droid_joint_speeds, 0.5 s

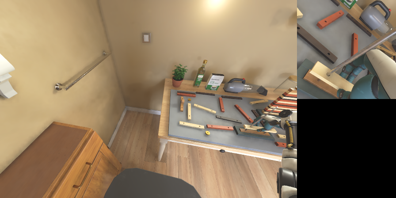R joints 40 43 54 48 -64 -27, 549 -594 97, 1 -2 -100, 100 0 1, 17, tips 15 30 124, 24 62 125, 5 62 125, -10 43 55, -22 42 50. Torso joints 340. Base. Head 12 42. Camera 93 12 675, 70 15 -70, 20 -98 -1

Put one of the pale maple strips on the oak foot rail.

[0.04, -0.06, -0.20, 0.00, 0.13, -0.13, 0.97, -0.004, -0.037, 0.012, 0.004, 0.018, 0.006, 0.001, 0.019, 0.008, 0.000, 0.000, 0.000, 0.000, 0.000, 0.000, 0.000, 0.000, 0.000, 0.000, 0.00, 0.00]
